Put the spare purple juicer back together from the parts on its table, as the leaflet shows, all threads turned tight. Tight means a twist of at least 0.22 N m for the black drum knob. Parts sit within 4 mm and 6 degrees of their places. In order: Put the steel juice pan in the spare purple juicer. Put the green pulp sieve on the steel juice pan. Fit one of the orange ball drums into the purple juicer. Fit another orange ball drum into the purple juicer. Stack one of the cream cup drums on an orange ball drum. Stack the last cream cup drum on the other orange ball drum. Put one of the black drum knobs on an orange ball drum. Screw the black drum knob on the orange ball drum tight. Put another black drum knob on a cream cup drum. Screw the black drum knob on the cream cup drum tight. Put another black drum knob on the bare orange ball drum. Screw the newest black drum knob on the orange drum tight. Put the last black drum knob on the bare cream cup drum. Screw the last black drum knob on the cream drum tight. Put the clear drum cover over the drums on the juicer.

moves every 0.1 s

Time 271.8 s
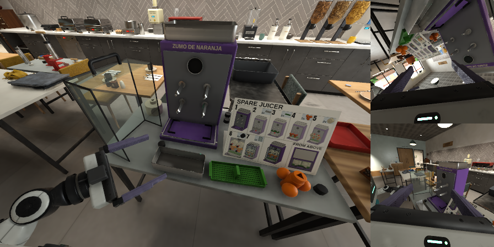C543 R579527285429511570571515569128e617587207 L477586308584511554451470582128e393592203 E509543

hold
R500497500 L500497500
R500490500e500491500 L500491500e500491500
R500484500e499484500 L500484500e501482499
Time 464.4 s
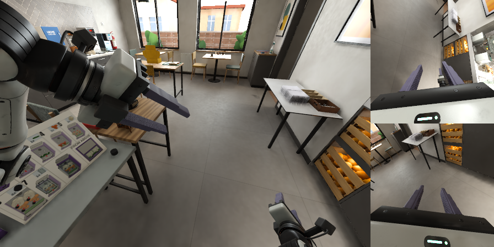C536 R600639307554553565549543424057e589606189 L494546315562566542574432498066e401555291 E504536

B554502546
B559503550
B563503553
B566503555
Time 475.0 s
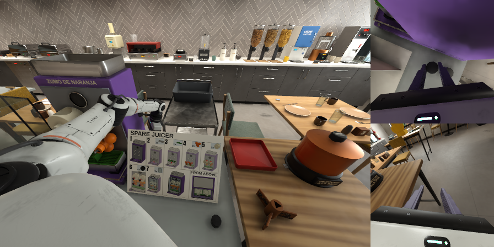C536 R627639233582553521496543410057e552606146 L445644396472595488458499591038e440550339 E540536

L512460505e503479503
L512460505
L513460505500501500500
L514459505
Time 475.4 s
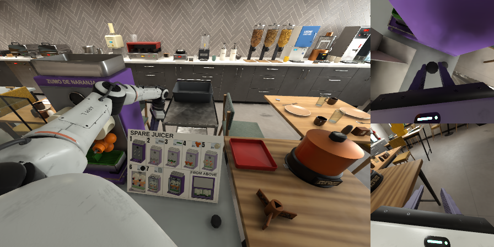C536 R627639233582553521496543410057e552606146 L450626399472595488459499591038e441541340 E540536

L518457506500503499500
L523459508500506498500
L535473509502514495500
L546489509503522492500
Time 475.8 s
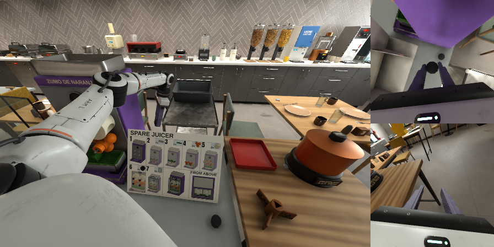C536 R627639233582553521496543410057e552606146 L461610402475597492469500595038e445534340 E540536

L551497508505526491500e504492500
L552499507506527490500e501492500
L552498506506528489500e499494499
L552497505507528490500
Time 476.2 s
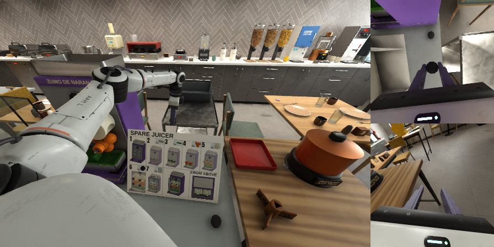C536 R627639233582553521496543410057e552606146 L484609405489599508510493599038e447531340 E540536

L553494503508527490500
L553490501509527491500
L551488499511527491500
L550486498512526491500
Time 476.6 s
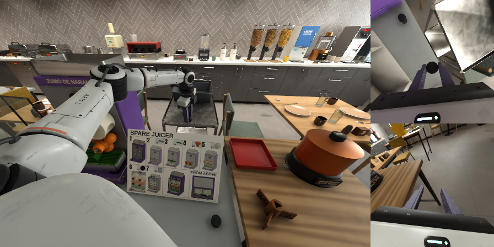C536 R627639233582553521496543410057e552606146 L504605406506598521543479588038e446530340 E540536

L549483497512525491500
L549481495513525492500e497496499
L547479493515525492500e496493499
L545477491516524492500
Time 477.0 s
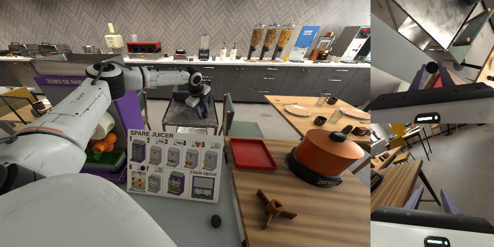C536 R627639233582553521496543410057e552606146 L526598404528590533568457559038e445528340 E540536

L542475490517523493500
L541473488518523493500
L539472486519522492500
L536471484520521492500
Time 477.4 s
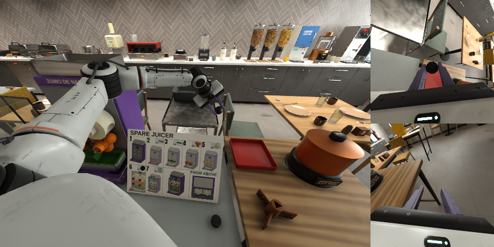C536 R627639233582553521496543410057e552606146 L547585398554573542576437513038e442528339 E540536

L533470482521520493500
L531468480522519492500e493498499
L529467478523518492500
L526468476523517492500
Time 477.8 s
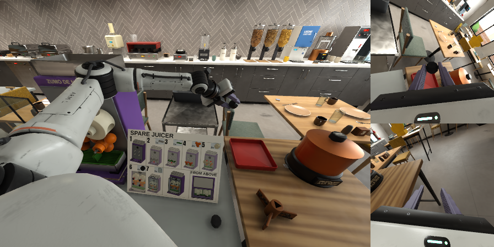C536 R627639233582553521496543410057e552606146 L559573391571554545568432474038e439528339 E540536

L522471475521515492500
L518473477520513492500
L513478481517509493500
L509484486512506495500
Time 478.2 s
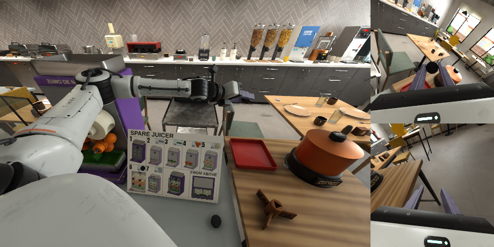C536 R627639233582553521496543410057e552606146 L569559379586529541550440438038e436534339 E540536

L504491492506504497500
hold
L500500500
hold
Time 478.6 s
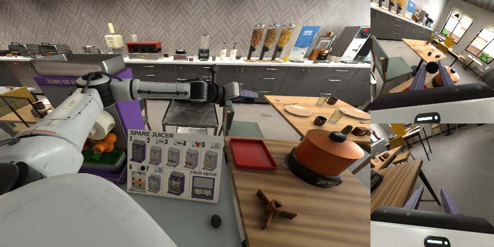C536 R627639233582553521496543410057e552606146 L570557377588525540546442433038e436536339 E540536

hold
hold
B498500503
B492500513
B483500527
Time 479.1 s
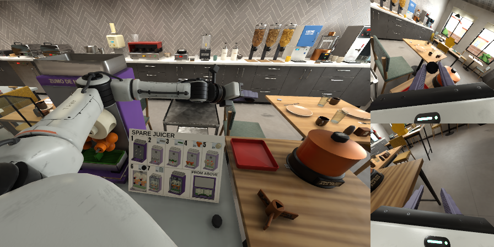C536 R627639233582553521496543410057e552605145 L570557377588525540547442433038e435535339 E540536

R499499500 L497498500 B475499540
B467498551
B462498561
R499499500 L499499499 B458498568
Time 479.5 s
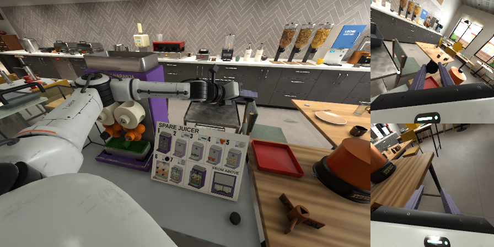C536 R627639233582553521496543410057e552606146 L569557377588525540546442433038e431535336 E540536

R499499501 L498500500500499500500 B456497572
B455497573
B456497571
B458497567
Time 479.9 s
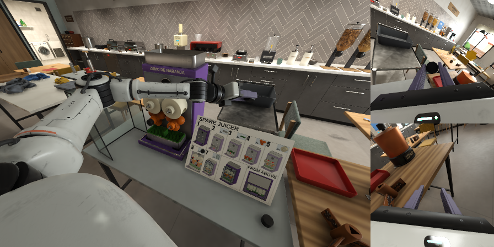C536 R627639233582553521496543410057e552606146 L569557378588525540547442433038e431536336 E540536

B463498560
B469498550
L502501500 B477499538
R501501500 B485500525
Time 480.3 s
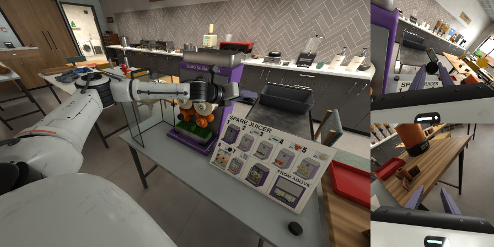C536 R627639233582553521496543410057e553606146 L569557378588525540547442433038e434536338 E540536

R501501499 L503501500 B493500511
L503501501
hold
hold
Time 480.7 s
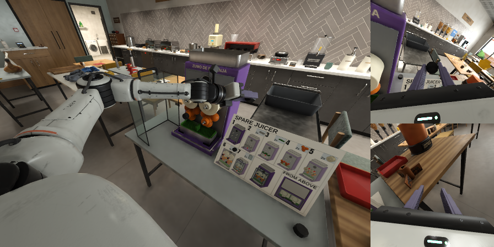C536 R627639233582553521496543410057e552606146 L570557377588525540547442433038e436536339 E540536

hold
hold
hold
L489512496503501496500
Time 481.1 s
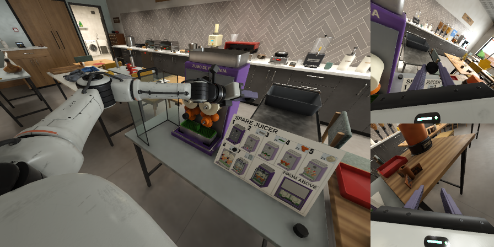C536 R627639233582553521496543410057e552606146 L570557377588525540547442433038e436536339 E540536

L476523493505501492500
L467524496506498490500
L466520499506495491500e468541484
L465518501506493491500
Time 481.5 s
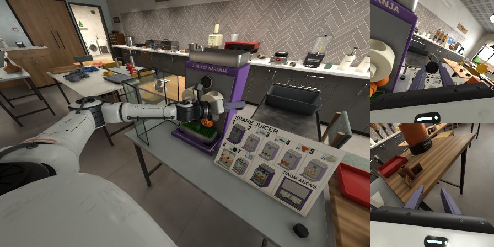C536 R627639233582553521496543410057e552606146 L559566375589513543542442430038e423554334 E540536

L461517506506489491500
L456516512506485490500
L454516519506481489500e485524482
L455518528506475489500
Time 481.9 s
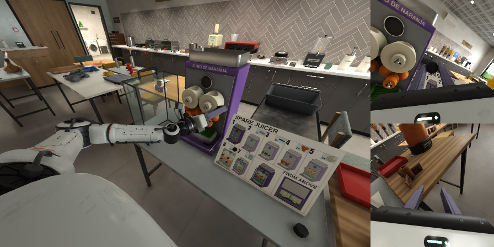C536 R627639233582553521496543410057e552606146 L541573379580496559547442433038e413567326 E540536

L459518533506474489500
L466518532505475491500
L474515526504480493500
L482512519503485495500
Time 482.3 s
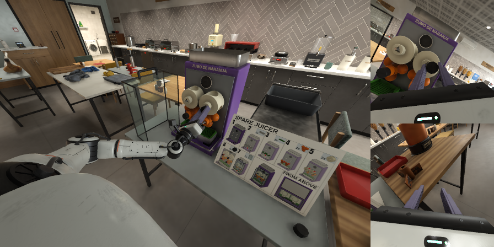C536 R627639233582553521496543410057e552606146 L523581394550479584560439449038e418579322 E540536

L489507512502491497500
L496503505500496499500
hold
hold
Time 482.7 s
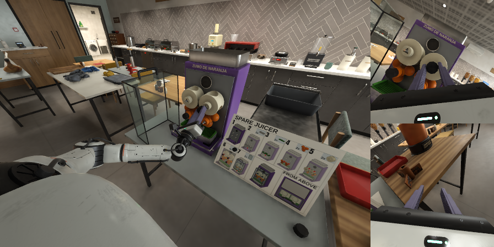C536 R627639233582553521496543410057e552606146 L520583397542476588563437453038e421582321 E540536

hold
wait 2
L501500501
hold
hold
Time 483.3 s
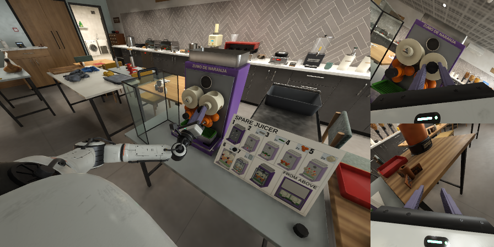C536 R627639233582553521496543410057e552606146 L521583397542477588563437453038e421582321 E540536

hold
L503500502500500499500
L506500505500500498500
L507500507
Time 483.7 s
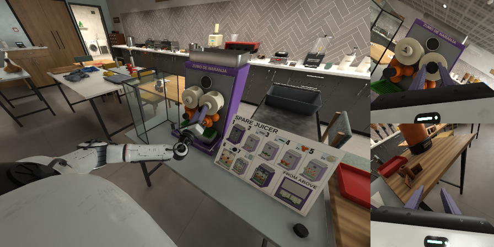C536 R627639233582553521496543410057e552606146 L522583398542476588561436453038e423583321 E540536

L506500508e507499504
L506500508
L506501508500501500500
L505500505
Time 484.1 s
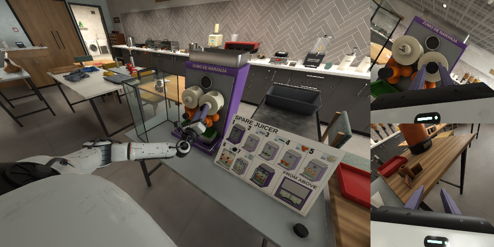C536 R627639233582553521496543410057e552606146 L525583402542476587561436453038e426583322 E540536

L502500503501500501500
L501500501505500506500
L501500501509500512500
L501500501511500515500
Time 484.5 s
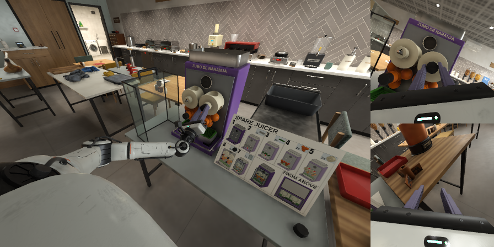C536 R627639233582553521496543410057e552606146 L525583402545473585568449447038e426583323 E540536

L501500501510500514500
L501501502506500509500
hold
hold
L500501501
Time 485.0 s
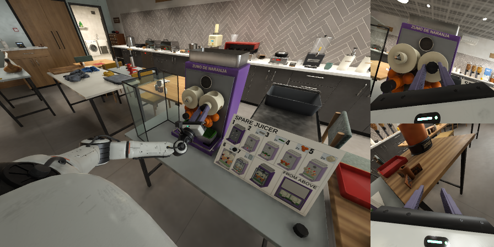C536 R627639233582553521496543410057e552606146 L525583402548471583572460444038e425582323 E540536

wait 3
L500500500
hold
L500500500500500500500
hold
L500500500500500500518
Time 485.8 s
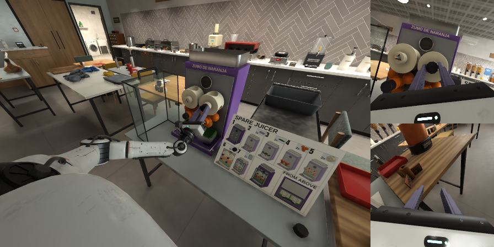C536 R627639233582553521496543410057e552606146 L525583402548471583573460444038e424582323 E540536

hold
hold
hold
hold
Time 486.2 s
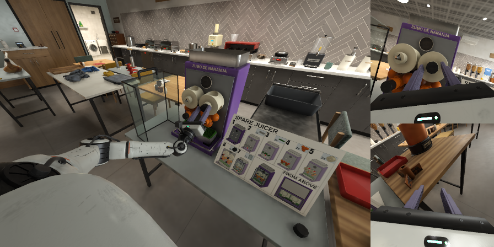C536 R627639233582553521496543410057e552606146 L525583402548471583573460444056e424582323 E540536

L500501501497502503500
L501502502491504507500
L501501502488506509500
L502502500487507509500
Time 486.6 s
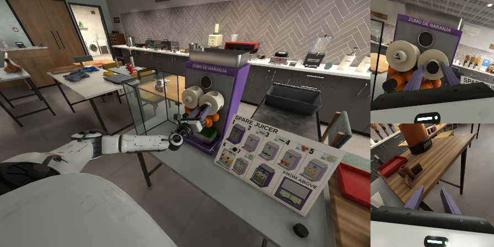C536 R627639233582553521496543410057e552606146 L526583403556488582573460444056e419576324 E540536

L501502499489506508500
L500501499492504506500
L500501500496502504500
hold
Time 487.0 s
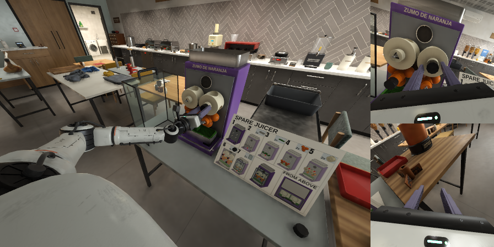C536 R627639233582553521496543410057e552606146 L526584402560500580573460445056e415569326 E540536

hold
L500500500500500500473
hold
hold
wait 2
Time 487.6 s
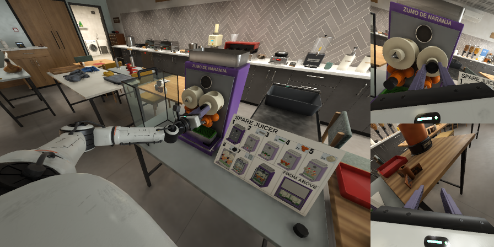C536 R627639233582553521496543410057e552606146 L526584402561500580573460444038e415569326 E540536

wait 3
L500500502
L500500502509500512500
L500500503523500530500
L500500503532500542500e502486507
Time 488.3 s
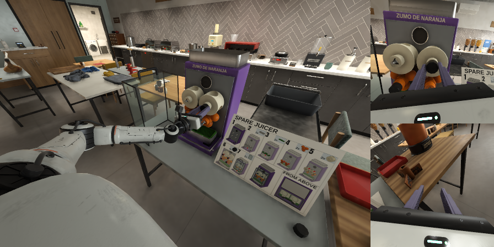C536 R627639233582553521496543410057e552606146 L526584402561500580577476441038e415568327 E540536

L500500502535500545500
L500499502535500546500
L500499502535500546500
L501499502535500546500e504488506
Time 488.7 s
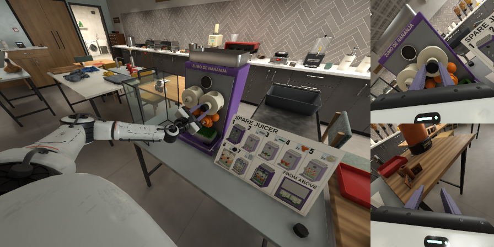C536 R627639233582553521496543410057e552606146 L526584402561500580560566454038e416563329 E540536

L501499502535500546500
L501499502535500546500
L501499502535500546500
L501499502535500547500
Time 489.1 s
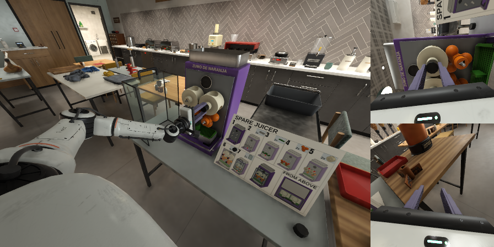C536 R627639233582553521496543410057e552606146 L526583403561499579499600501038e417558331 E540536

L502500501535500547500e504488505
L502500501534500546500
L502500501534500546500
L502500501535500546500
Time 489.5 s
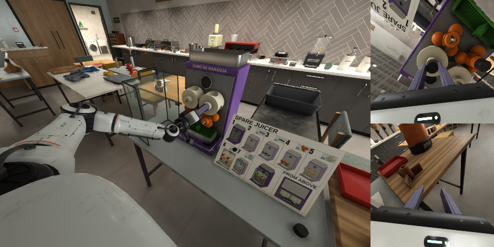C536 R627639233582553521496543410057e552606146 L526583403561500579445572543038e418554332 E540536

L502501501535499546500e504490504
L502501501535499546500
L502501501535499546500
L501501501535499546500
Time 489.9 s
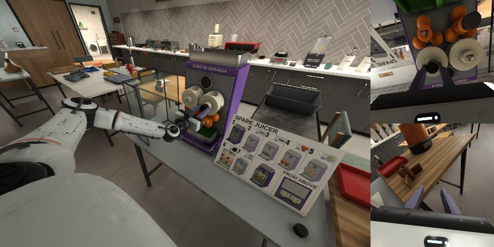C536 R627639233582553521496543410057e552606146 L526583402561500579422482560038e419551333 E540536

L501502502535499546500e506491504
L501502502535499546500
L501502502535499546500
L501502502535499546500e507489504
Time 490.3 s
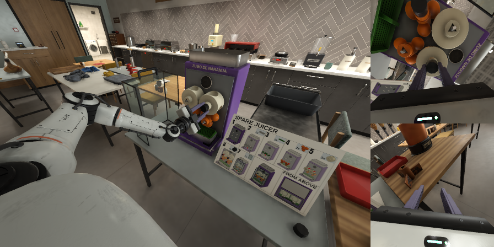C536 R627639233582553521496543410057e552606146 L526583402561500579460414531038e421547335 E540536

L500502502535500546500
L500502502535500546500
L500501502535499546500e509489504
L500501503526499534500
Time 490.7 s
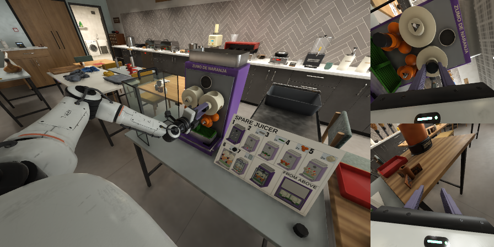C536 R627639233582553521496543410057e552606146 L526584402561500579526406480038e424542336 E540536

L500501502512500516500
hold
hold
L500501501
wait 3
L500500500
hold
hold
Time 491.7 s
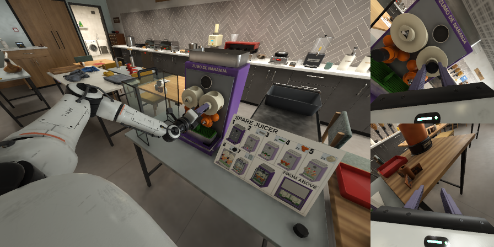C536 R627639233582553521496543410057e552606146 L526584402561500579539413470038e424541336 E540536

hold
L500500500500500500513
hold
hold
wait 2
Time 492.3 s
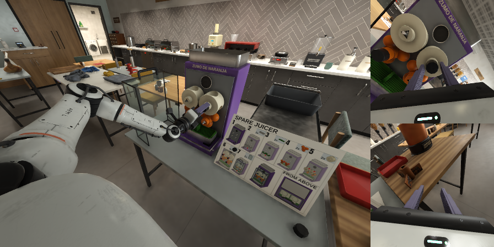C536 R627639233582553521496543410057e552606146 L526584402561500579539413470051e424541336 E540536

L500500501490500487500
L500500501477500470500
L499500500470500461500
L499500499468500458500
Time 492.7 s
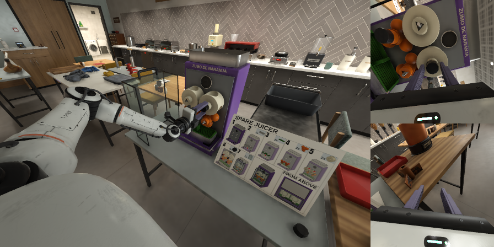C536 R627639233582553521496543410057e552606146 L526584403561500579503400498051e422545335 E540536

L499500499468500458500e496506498
L499500499468500458500
L500499500468500458500
L500500500468500458500
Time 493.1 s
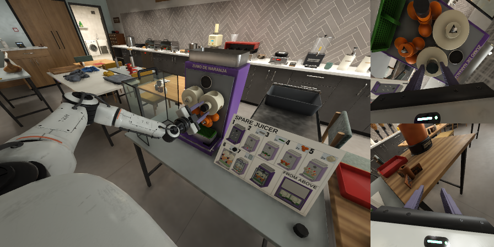C536 R627639233582553521496543410057e552606146 L526583402561500579451421538051e420548334 E540536

L500500500468500458500
L499500500468500458500
L499500500468500458500e498506498
L500500500467500458500
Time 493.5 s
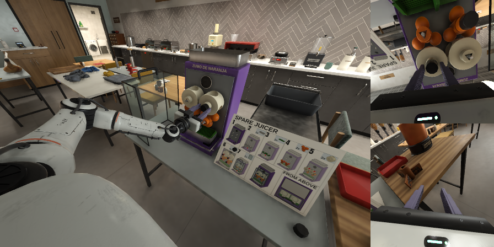C536 R627639233582553521496543410057e552606146 L526583402561500579421490560051e418551333 E540536

L501500500467500458500
L500501500468499458500
L500500500468499458500
L500500500468500458500e499506498
